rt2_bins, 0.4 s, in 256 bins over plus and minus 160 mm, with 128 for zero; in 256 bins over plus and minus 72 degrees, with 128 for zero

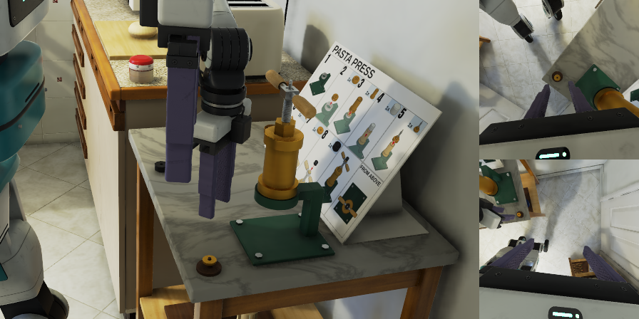R 393 -344 372, 0 0 -100, 0 -100 0, 128. L 441 -71 132, 0 0 -100, 43 90 0, 48. Base. Camera 416 -943 658, 6 89 -45, 100 -3 8

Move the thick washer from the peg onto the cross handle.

0 128 128 128 128 128 128 0 126 124 74 128 128 128 158 128 128 128
